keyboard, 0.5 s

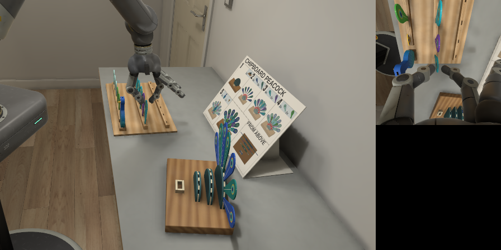R -89 561 1057, 10 99 3, 96 -10 27, 14, tips 0 -20 176, 30 125 157, 0 17 178, -30 124 157. Base. Camera 694, 6 53 85, 99 -11 0

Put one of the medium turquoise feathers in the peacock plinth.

> f10 x14 thumb 0 7 0 middle 0 -9 -1
